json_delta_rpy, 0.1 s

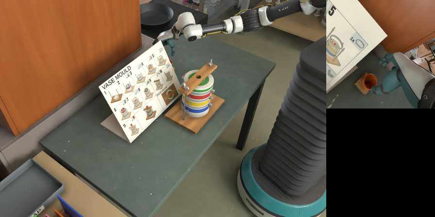R 435 -702 148, 0 -1 -100, 53 -85 1, 75, tips 15 2 124, 24 91 126, 6 92 125, -10 40 66, -22 39 60. Base. Camera 1290 367 1148, -43 -54 -72, -79 62 0

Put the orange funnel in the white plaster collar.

{"arm": {"grip": 0.77}}
